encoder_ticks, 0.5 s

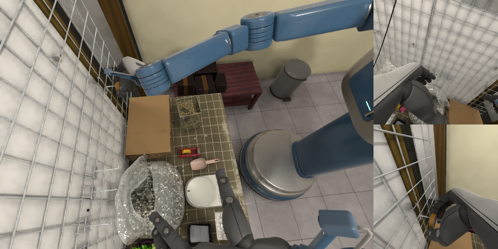R joints 77 0 -65 48 12 -91 133, 1060 -46 380, 62 9 -78, 15 -99 0, 41, tips 21 33 177, 33 95 178, 9 94 177, -15 61 79, -31 60 72. L joints 39 54 -7 119 56 -83 87, 751 364 560, 41 -65 -64, -80 -59 8, 136, tips 21 15 175, 30 -148 177, 6 -149 178, -18 -150 173, -40 -147 146. Torso joints 451. Camera 750 373 958, 4 -41 -91, -100 -6 -2
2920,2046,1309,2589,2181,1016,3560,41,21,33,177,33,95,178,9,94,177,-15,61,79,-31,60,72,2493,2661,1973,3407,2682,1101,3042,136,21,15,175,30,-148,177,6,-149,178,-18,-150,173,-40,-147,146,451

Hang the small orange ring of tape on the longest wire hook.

2920,2047,1309,2592,2181,1015,3560,43,21,31,177,34,96,178,9,95,178,-15,62,79,-31,59,73,2493,2661,1973,3408,2682,1101,3042,136,21,15,175,30,-148,177,6,-149,178,-18,-150,173,-40,-147,146,451
